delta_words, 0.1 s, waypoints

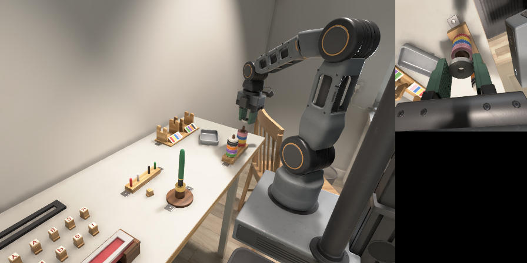R 223 357 879, 0 100 0, 68 0 -74, 34. Base. Camera 494, 3 44 90, 100 -7 0

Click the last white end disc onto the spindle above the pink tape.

R left 9 down 10 near 6 tipaway 0 close 33 B500500500
